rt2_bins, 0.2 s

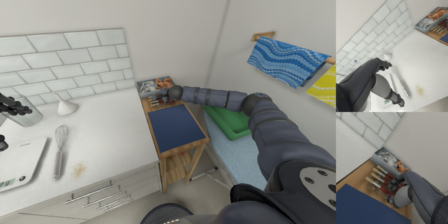R 674 -201 952, 24 0 -97, 97 -1 24, 18, tips 15 30 124, 24 63 125, 7 64 125, -10 40 66, -21 39 60. L 434 278 1201, 0 0 -100, -100 0 0, 96, tips 15 12 123, 21 -106 124, 4 -106 125, -13 -107 122, -28 -104 102. Base. Head -20 46. Camera 126 -27 1440, 66 -24 -72, -34 -94 0

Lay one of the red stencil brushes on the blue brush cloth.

0 128 128 126 128 128 128 206 128 128 128 128 128 128 128 128 128 128 128 128 128 128 128 128 128 128 128 128 128 0 128 128 128 128 128 128 128 128 128 128 128 128 128 128 128 128 128 128 128 128
